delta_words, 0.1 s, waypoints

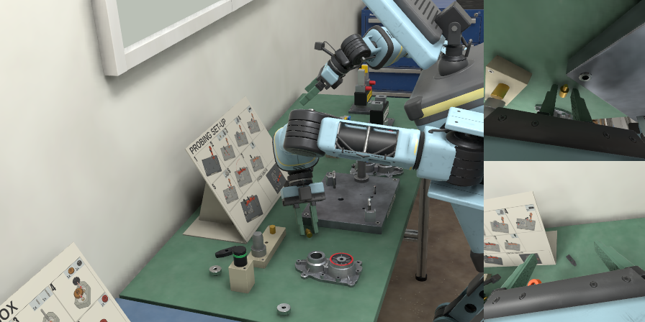R 153 651 1921, -71 68 17, 23 0 97, 110. L 109 886 1491, 8 85 -53, 99 -1 14, 26. Base. Camera 902, -3 41 91, 100 8 0

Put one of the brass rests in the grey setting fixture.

R right 0 ccw 1 L up 5 tipaway 1 B500500500
